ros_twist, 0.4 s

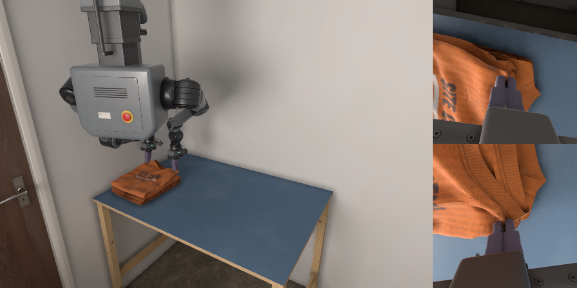R 476 5 104, -13 5 -99, 93 -34 -14, 4. L 552 223 104, -15 10 -98, 92 -34 -18, 3. Base. Camera -1023 -615 892, 90 22 -37, 23 -97 -1

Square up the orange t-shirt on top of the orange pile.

right_twist: {linear: {x: 0.006, y: -0.003, z: -0.001}, angular: {x: -0.01, y: -0.03, z: 0.00}}
right_gripper: {position: 0.000}
left_twist: {linear: {x: 0.017, y: -0.006, z: -0.002}, angular: {x: 0.01, y: -0.02, z: 0.00}}
left_gripper: {position: 0.005}
cmd_vel: {linear: {x: 0.000, y: 0.000}, angular: {z: 0.000}}
